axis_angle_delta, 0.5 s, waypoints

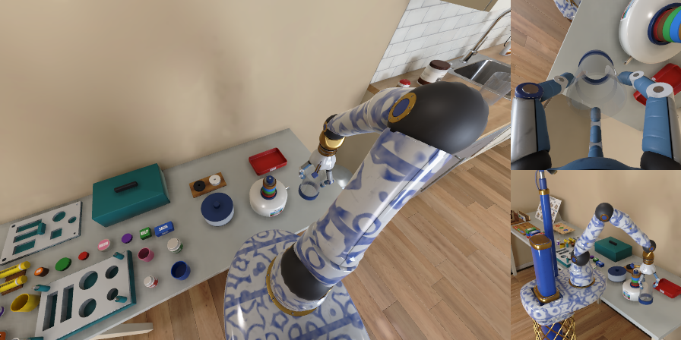R 374 -227 198, 0 1 -100, 97 23 1, 74, tips 0 -44 146, 40 23 147, -38 22 146. Base. Head -17 53. Camera 11 129 829, 58 -17 -80, -29 -96 0

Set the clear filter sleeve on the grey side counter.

position: -0.2 -0.4 -7.5; rotation: -0.01 0.01 -1.00 28.7; gripper: 5.9; thumb: 0.0 2.0 -0.5; index: -2.6 -1.6 -0.8; middle: 2.4 -1.5 -0.7
base: 0.0 0.0 0.0
